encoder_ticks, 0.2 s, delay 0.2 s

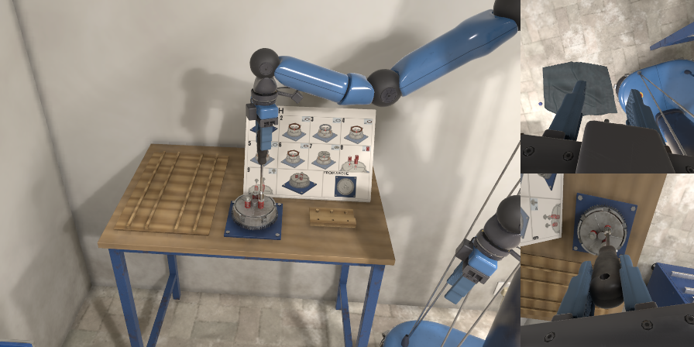R joints -2 50 59 0 -109 -13, 694 -193 289, 0 0 -100, -26 97 0, 31. L joints 0 -37 138 0 -80 -29, 286 215 144, 34 0 -94, -45 -88 -17, 50. Torso joints 830. Base. Camera 748 906 920, -3 -83 -56, -100 4 1
2023,2619,2724,2047,802,1902,31,2045,1626,3613,2047,1132,1721,50,830,0,0,2048

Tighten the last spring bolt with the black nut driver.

2018,2624,2717,2046,802,2521,22,2046,1625,3614,2047,1133,1721,50,830,0,0,2048
